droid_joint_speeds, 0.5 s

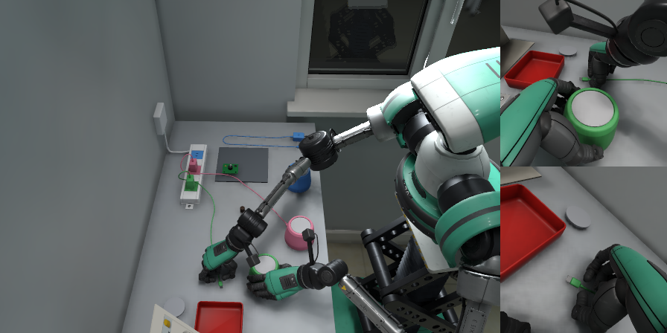R joints 63 9 -68 68 30 -63 54, 613 50 844, -1 11 -99, 99 10 0, 6, tips 17 31 105, 18 62 106, 7 43 70, -10 40 62, -21 39 56. L joints 22 44 -42 124 14 -56 93, 479 65 886, 22 -62 -76, -94 -33 0, 77, tips 16 -4 124, 22 -96 125, 5 -97 125, -11 -91 122, -28 -90 109. Torso joints 271. Base. Camera 574 716 1962, -6 -70 -71, -100 9 -1

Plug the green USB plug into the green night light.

[0.00, 0.00, 0.00, 0.00, 0.00, 0.00, 0.00, 0.99, 0.002, 0.005, 0.000, 0.001, -0.005, 0.000, 0.000, 0.002, -0.010, 0.000, 0.001, -0.008, 0.001, 0.003, -0.004, 0.00, 0.00, 0.00, 0.00, 0.00, 0.00, 0.00, 0.35, 0.003, 0.000, 0.000, 0.000, 0.000, 0.000, 0.000, 0.000, 0.000, 0.000, 0.000, 0.000, 0.000, 0.000, 0.000, 0.000, 0.000, 0.000, 0.000]
